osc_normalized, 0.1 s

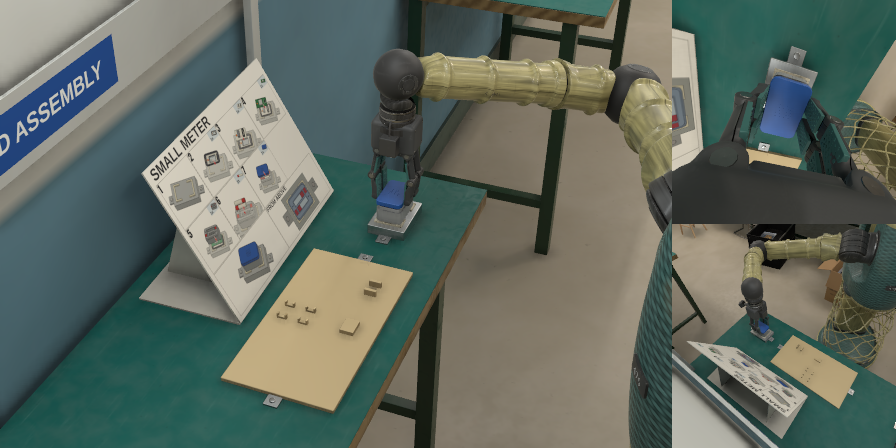R 476 -607 878, 0 0 -100, -91 41 0, 48. Camera 613 988 1936, -1 -81 -58, -100 3 -1

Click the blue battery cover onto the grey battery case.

[-0.003, -0.001, -0.014, 0.000, 0.000, 0.000, 0.35]
